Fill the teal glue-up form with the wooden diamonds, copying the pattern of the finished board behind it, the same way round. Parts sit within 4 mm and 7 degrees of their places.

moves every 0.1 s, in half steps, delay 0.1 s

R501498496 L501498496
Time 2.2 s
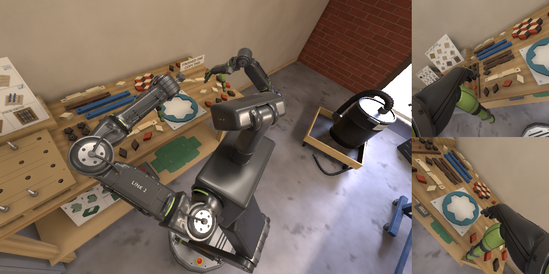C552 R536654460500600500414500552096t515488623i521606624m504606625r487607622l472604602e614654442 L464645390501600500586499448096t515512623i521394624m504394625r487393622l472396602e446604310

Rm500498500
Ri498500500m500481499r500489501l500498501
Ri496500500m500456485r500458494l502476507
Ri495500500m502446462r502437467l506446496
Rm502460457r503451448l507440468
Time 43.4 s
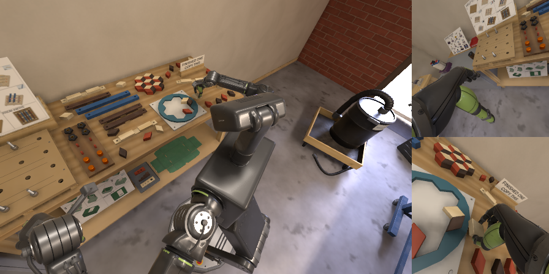C552 R512701491500600501443500582017t515525624i516569625m507545563r490542556l478542551e600654450 L423650278500600500596500472096t515512623i521394624m504394625r487393622l472396602e476643214

R442500436498464499500e474530505
R442498436498462499500e469528505
R442498436499462502500
R442500436499464502500
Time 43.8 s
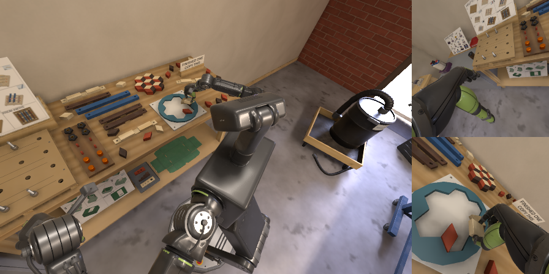C552 R501701479501600500425500566017t515525624i516569625m507545563r490542556l478542551e596659450 L423650278500600500596500472096t515512623i521394624m504394625r487393622l472396602e476643214

R441498438500464500500
R448500444498464499500
R458500454498466499500
R472502469500470500500
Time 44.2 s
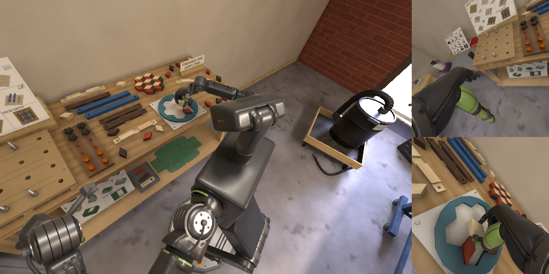C552 R488702465500600500409500541017t515525624i516569625m507545563r490542556l478542551e585668451 L423650278500600500596500472096t515512623i521394624m504394625r487393622l472396602e476643214

R482504478499476502500
R493502489499488502500
R499500498
R502498501500500500500
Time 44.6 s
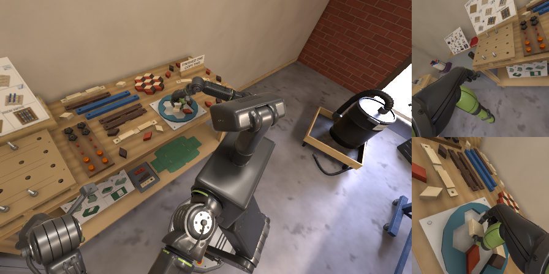C552 R486702462500600500405500530017t515525624i516569625m507545563r490542556l478542551e584669451 L423650278500600500596500472096t515512623i521394624m504394625r487393622l472396602e476643214

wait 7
R502500501
R504500501
hold
hold
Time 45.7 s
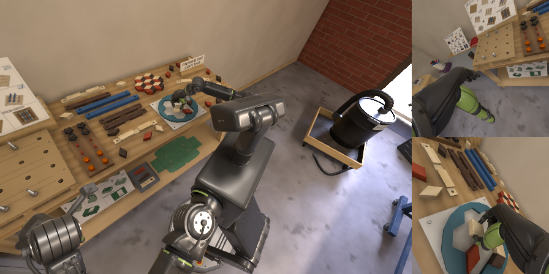C552 R486703462500600500405500530017t515525624i516569625m507545563r490542556l478542551e584669451 L423650278500600500596500472096t515512623i521394624m504394625r487393622l472396602e476643214

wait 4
R503500497501500502500
R504502495
R503506497501502502500
R502512499
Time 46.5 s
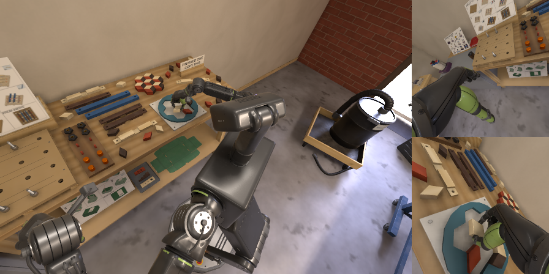C552 R486703462499600501405499531017t515525624i516569625m507545563r490542556l478542551e585669451 L423650278500600500596500472096t515512623i521394624m504394625r487393622l472396602e476643214

R502516501
R502516501
R502518501
R502520501
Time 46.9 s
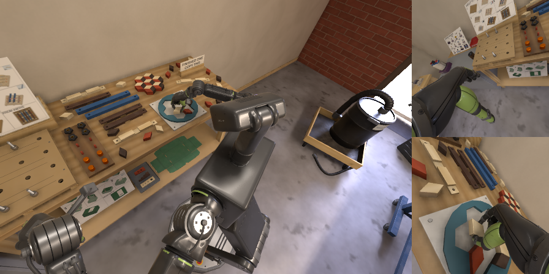C552 R487707462498600501405498531017t515525624i516569625m507545563r490542556l478542551e586670450 L423650278500600500596500472096t515512623i521394624m504394625r487393622l472396602e476643214

R501516498
R501512498
R501508498
hold
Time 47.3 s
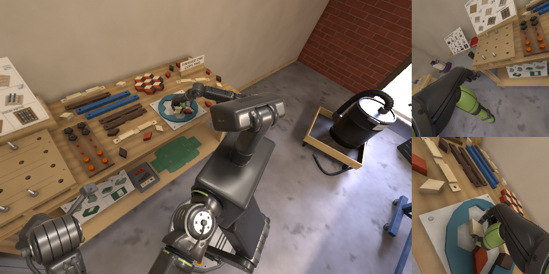C552 R486711462498600501405498531017t515525624i516569625m507545563r490542556l478542551e586671450 L423650278500600500596500472096t515512623i521394624m504394625r487393622l472396602e476643214

hold
Rt502509498i501491498
Rt500503500i500497500
R502498501t500499500i500501500
Rt500497500i500503500
